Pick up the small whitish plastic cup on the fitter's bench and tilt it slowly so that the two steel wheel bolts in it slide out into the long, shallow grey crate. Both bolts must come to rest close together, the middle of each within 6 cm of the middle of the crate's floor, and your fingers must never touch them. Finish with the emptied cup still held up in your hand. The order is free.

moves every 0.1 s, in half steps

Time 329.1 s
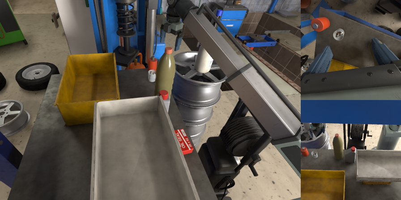C543 R531602463500600507568505427094e545556441

R500500500500500500486
R494500501501504506500
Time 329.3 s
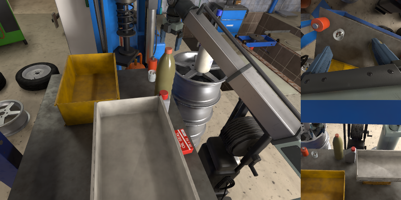C543 R531602463500600507568506427094e545556441

R484498506504512512500
R476498510507518519500
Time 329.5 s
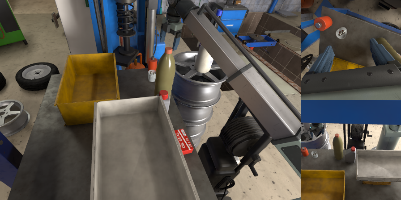C543 R528602464495599509563511423081e546556441

R471496511506522526500
R477496509503536524500
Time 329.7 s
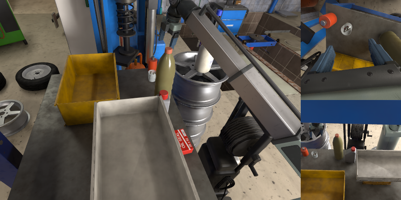C543 R525601465486598513553518417080e547556440

R491498503496556517500
R497500501489576512500
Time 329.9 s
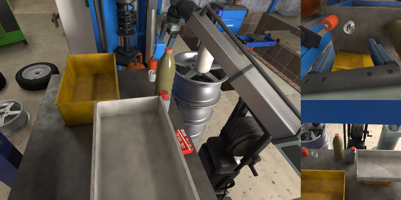C543 R525601465484598514530518406080e548556440

R500500500484594513500
R500500500483602515500
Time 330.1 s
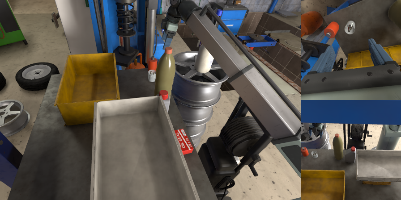C543 R525601465484598514493513401080e548556440

R503500499483606515500
R500500500484604513500
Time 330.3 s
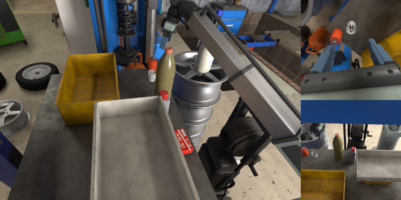C543 R525601465484598514454505411080e548556440

R500500500483604515500
R500500500483604515500
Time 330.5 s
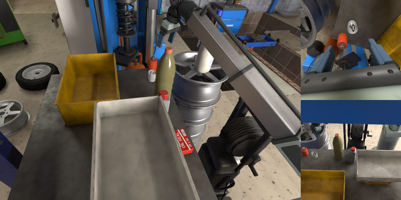C543 R525601465484598514423497436080e548556440

R500500500483606515500
R500500500483604515500
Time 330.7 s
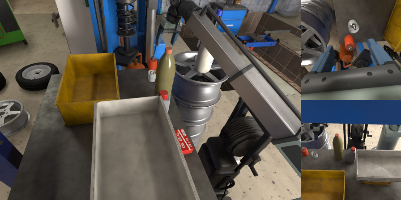C543 R525601465484598514405489471080e548556440

R500500500483606515500
R500500500484598513500
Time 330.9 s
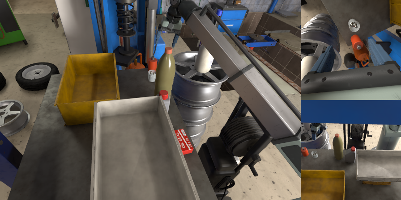C543 R525601465484598514402483511080e548556440

R500500500485586512500
R499506502489564512500
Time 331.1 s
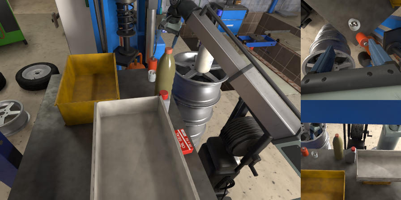C543 R525602465484598513411480540080e548556440

R498518503494544515500
R498526503498534518500
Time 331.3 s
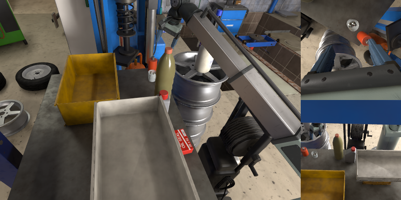C543 R524604465480597515419476553080e549558440

R497528505499532519500
R494530506498532521500
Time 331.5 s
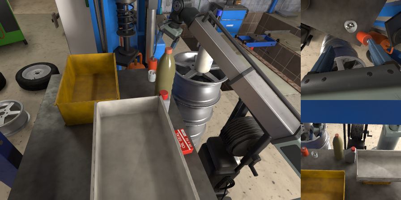C543 R524607466475595517429470563080e552562439

R494532506497532519500
R495530504495532521500
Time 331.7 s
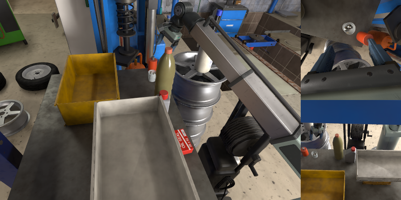C543 R523611466470594519439466572080e554566438

R495528504495530521500
R494530506494530520500
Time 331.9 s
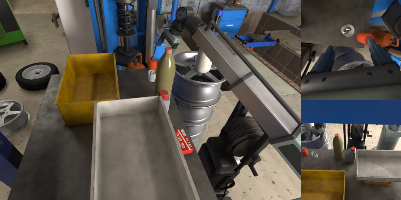C543 R523614467465591521451463579080e557570437

R493532507493530522500
R494532506492530523500
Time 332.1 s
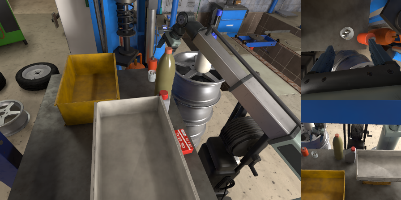C543 R522618468460589522464462586080e558575437

R495530504493528522500
R494530506492528523500
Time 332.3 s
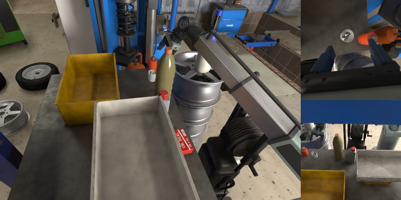C543 R521621468455586524477463590080e561579436

R493532507490528525500
R493532507489528524500
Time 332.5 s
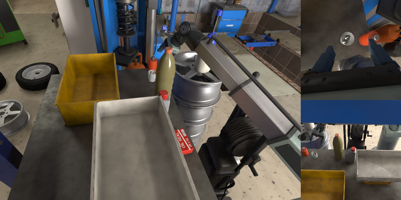C543 R520625469450582526491465593080e563584436

R494532506489526524500
R494534506488526525500
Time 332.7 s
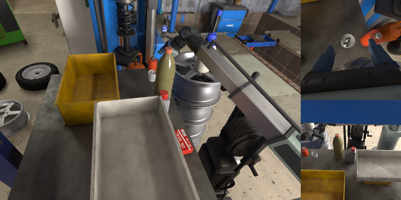C543 R520628470445579528503469595080e565589435

R491534506487526527500
R490534508487524527500
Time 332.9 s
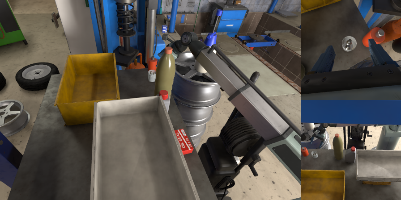C543 R519632470440574529516475596080e567595435

R491536506487522527500
R491536506487520527500
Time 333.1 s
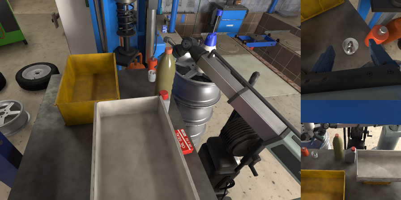C543 R517636471435569531526483595080e569601434

R492538509487520527500
R492536509488518525500
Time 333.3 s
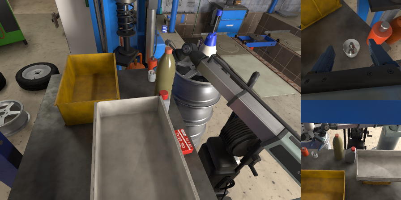C543 R516640472430564532534491593080e570608434

R493534507490514525500
R494526506494508520500
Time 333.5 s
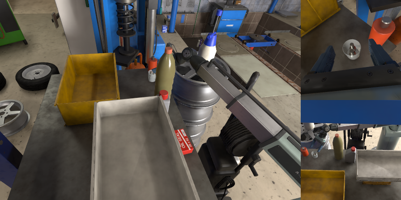C543 R516644473426559533539497592080e572614434

R495516504497506512500
R496510502498504506500
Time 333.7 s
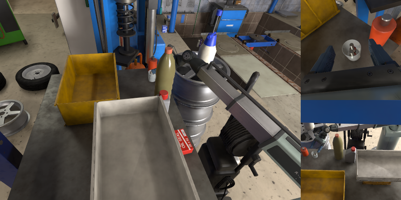C543 R515645473425556534541500591080e573618434

hold
hold
R500500500
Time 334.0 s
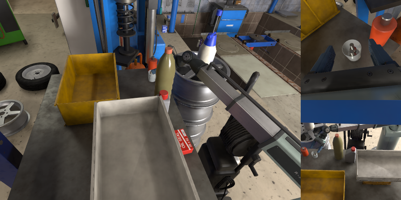C543 R515645473424556534541500591080e573618434

R496508502502498504500
R491518503503500509500
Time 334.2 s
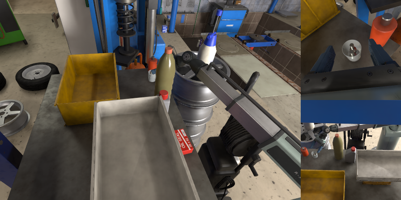C543 R515646473424555534541500591080e573620434

R482532505508500517500
R476546508511500522500
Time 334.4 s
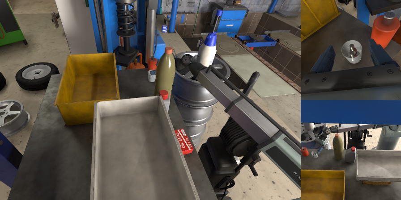C543 R513649474421549536541500591080e573625433

R473550511510500521500
R476544510508500517500
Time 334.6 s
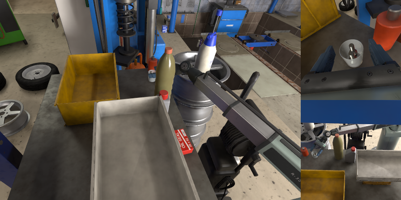C543 R510655475417541537541500591080e572634433

R476540510505500513500
R480532508503500507493
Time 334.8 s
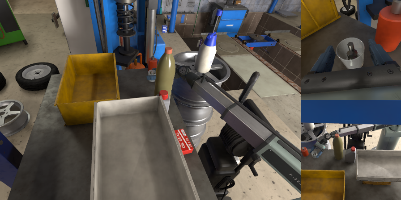C543 R507659476415535538541500591080e571641434

R488520507
R493512503
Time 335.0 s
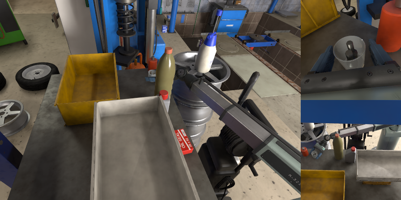C543 R506662477414535538541500591079e569644435

hold
R500502500502500501497
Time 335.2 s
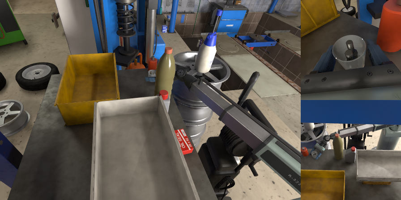C543 R505663477414535538541500591073e569644435

R500500500502500501493
R500500500500500500493
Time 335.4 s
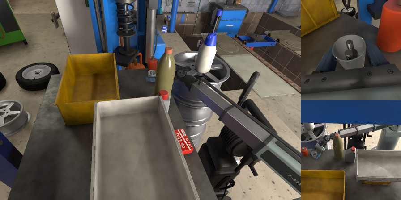C543 R505663477414534539541499591066e569645435

R500500500498500499493
R500500500500500500493
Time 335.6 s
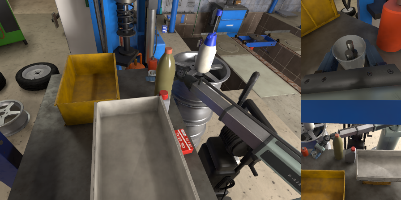C543 R505663477414535538541500591059e569644435

R500500500500500500493
hold
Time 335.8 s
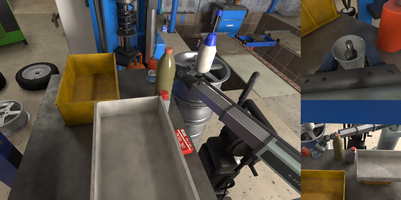C543 R505663477414534538541500591057e569645435

hold
R500500500500500500493
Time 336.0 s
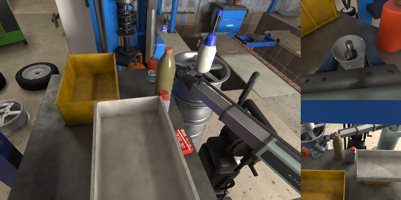C543 R505663477414535538541500591057e569644435

hold
hold
R500490500
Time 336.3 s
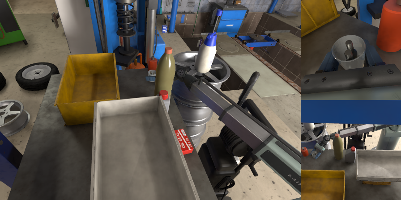C543 R505663477414535538541500591057e569644435

R498478499
R493458496500498500500
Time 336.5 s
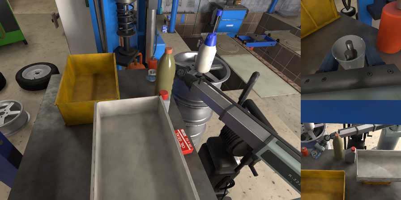C543 R505661477414535538541500591057e569643435

R488440492500496500500
R480422487500494500500
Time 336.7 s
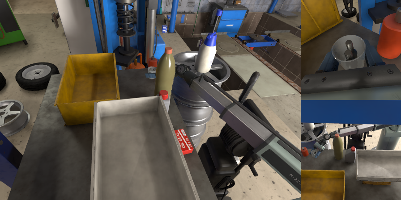C543 R504654476414535537540500592057e568637435

R472404481502492501500
R467400478499490502500
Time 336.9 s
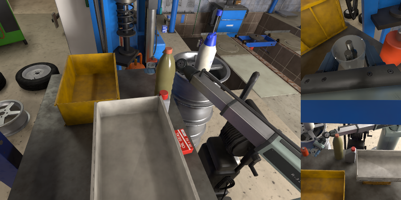C543 R501644474413535535537499593057e566628434

R465400474499490502500
R464400471500488500500
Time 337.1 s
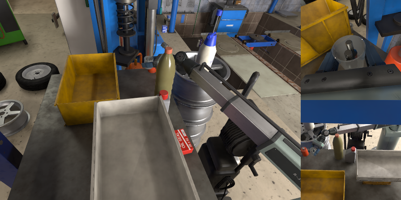C543 R497633471411534531533500594057e563618434

R464402468500486500500
R463400465502486501500
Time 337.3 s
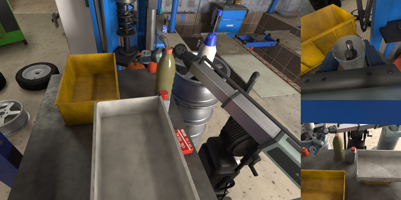C543 R493622468410535526528500596057e560608434

R465404462502486501500
R464402456500484500500
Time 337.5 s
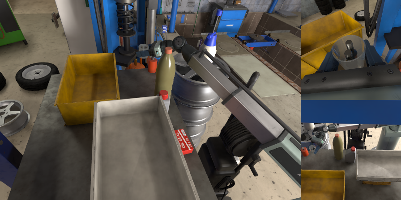C543 R489611464409534522523499597057e557599432

R465402455500482500500
R469404450499480502500
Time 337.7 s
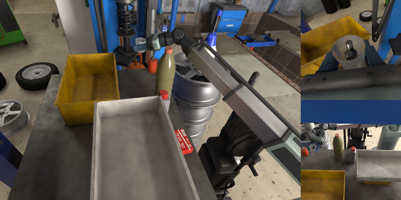C543 R485600459408535516517499599057e553589431

R473408443499478502500
R477410434500476500500
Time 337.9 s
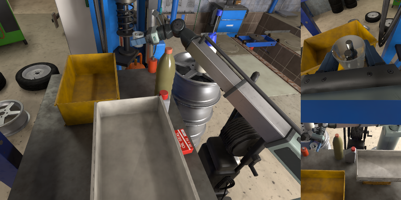C543 R482590453406534508509500600057e551580430

R483414426500474500500
R494424416500472500500
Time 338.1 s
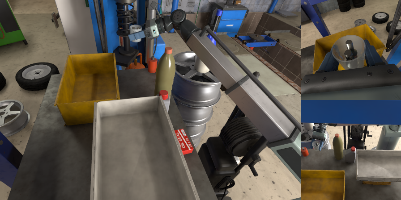C543 R480581444406535499499500600057e549571428

R502436407500472500500
R508450399499470502500
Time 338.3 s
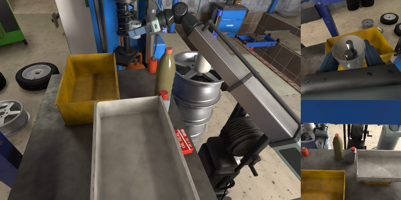C543 R480573434407535489488500599057e549564424

R513464391499468502500
R519478390500468500500
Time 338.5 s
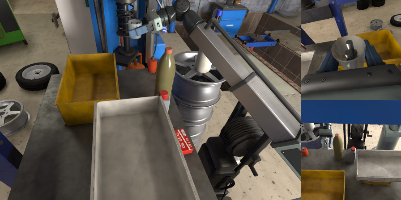C543 R482569422409534478477500597057e549561419

R521488386500470500500
R519500387500472500500
